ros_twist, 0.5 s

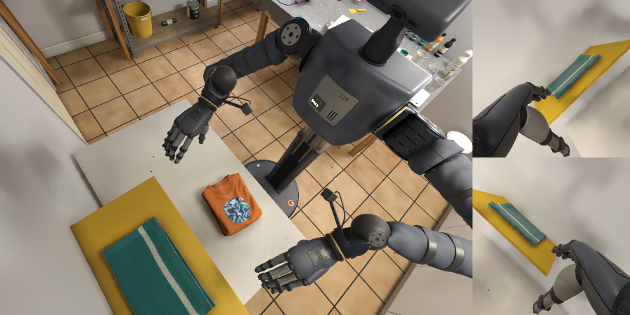R 538 -149 469, 35 10 -93, 90 25 37, 96, tips 15 -12 123, 21 106 124, 4 106 126, -13 107 122, -28 104 102. L 533 238 468, 35 -9 -93, -90 23 -37, 96, tips 15 12 123, 21 -106 124, 4 -106 125, -12 -107 121, -28 -104 102. Base. Camera 679 131 1040, -37 -28 -89, -78 62 13

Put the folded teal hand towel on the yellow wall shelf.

right_twist: {linear: {x: -0.065, y: -0.070, z: -0.015}, angular: {x: -0.04, y: 0.10, z: -0.07}}
right_gripper: {position: 0.096}
right_thumb: {thumb_x: 0.000, thumb_y: 0.000, thumb_z: 0.000}
right_index: {index_x: 0.000, index_y: 0.000, index_z: 0.000}
right_middle: {middle_x: 0.000, middle_y: 0.000, middle_z: 0.000}
right_ring: {ring_x: 0.000, ring_y: 0.000, ring_z: 0.000}
right_little: {little_x: 0.000, little_y: 0.000, little_z: 0.000}
left_twist: {linear: {x: -0.066, y: 0.014, z: -0.015}, angular: {x: 0.02, y: 0.09, z: 0.08}}
left_gripper: {position: 0.096}
left_thumb: {thumb_x: 0.000, thumb_y: 0.000, thumb_z: 0.000}
left_index: {index_x: 0.000, index_y: 0.000, index_z: 0.000}
left_middle: {middle_x: 0.000, middle_y: 0.000, middle_z: 0.000}
left_ring: {ring_x: 0.000, ring_y: 0.000, ring_z: 0.000}
left_little: {little_x: 0.000, little_y: 0.000, little_z: 0.000}
cmd_vel: {linear: {x: 0.000, y: 0.000}, angular: {z: 0.000}}
